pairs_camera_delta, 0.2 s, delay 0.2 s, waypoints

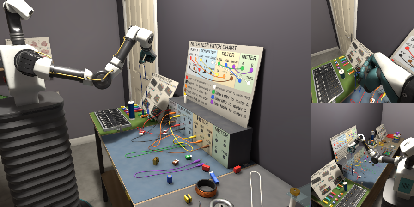R -75 -236 1400, -36 76 55, 54 -31 78, 0, tips 18 37 107, 20 50 108, 7 44 68, -10 41 60, -21 40 55. Base. Camera 637, -3 -95 -32

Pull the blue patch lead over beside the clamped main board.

position x=+0 y=+0 z=+1 thumb thumb_x=-1 thumb_y=+4 thumb_z=-2 index index_x=+0 index_y=-3 index_z=-2 middle middle_x=+0 middle_y=+0 middle_z=-1 ring ring_x=+0 ring_y=+0 ring_z=+0 little little_x=+0 little_y=+0 little_z=+0 | base forward=+0 left=+0 turn_left=+0.0
